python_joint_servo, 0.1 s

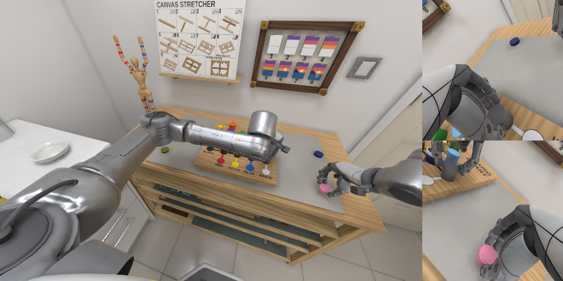R joints 55 87 -61 123 -118 50 -134, 524 -289 58, 2 1 -100, 96 27 2, 31, tips 14 23 134, 26 71 135, 7 70 136, -11 45 62. L joints 71 30 -71 113 41 -77 68, 604 -86 74, 2 -1 -100, -87 49 -2, 35, tips 14 -21 134, 26 -73 135, 6 -72 136, -11 -47 60. Torso joints 625. Base. Camera 136 23 530, 71 23 -67, 30 -95 0
right.servo_j([0.957, 1.514, -1.056, 2.147, -2.053, 0.869, -2.341])
right.gripper.move(0.031)
right.move_thumb(0.014, 0.023, 0.134)
right.move_index(0.026, 0.071, 0.135)
right.move_middle(0.007, 0.070, 0.136)
right.move_ring(-0.011, 0.045, 0.062)
left.servo_j([1.238, 0.516, -1.248, 1.965, 0.708, -1.346, 1.194])
left.gripper.move(0.035)
left.move_thumb(0.014, -0.021, 0.134)
left.move_index(0.026, -0.073, 0.135)
left.move_middle(0.006, -0.072, 0.136)
left.move_ring(-0.011, -0.047, 0.060)
torso.move(0.625)
base.move(0.000, 0.000, 0.000)

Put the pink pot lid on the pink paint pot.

right.servo_j([1.036, 1.508, -1.028, 2.135, -1.934, 0.922, -2.422])
right.gripper.move(0.016)
right.move_thumb(0.015, 0.037, 0.131)
right.move_index(0.025, 0.065, 0.133)
right.move_middle(0.007, 0.063, 0.133)
right.move_ring(-0.011, 0.046, 0.060)
left.servo_j([1.238, 0.518, -1.246, 1.966, 0.709, -1.345, 1.192])
left.gripper.move(0.046)
left.move_thumb(0.013, -0.015, 0.134)
left.move_index(0.026, -0.081, 0.135)
left.move_middle(0.006, -0.080, 0.136)
left.move_ring(-0.011, -0.046, 0.063)
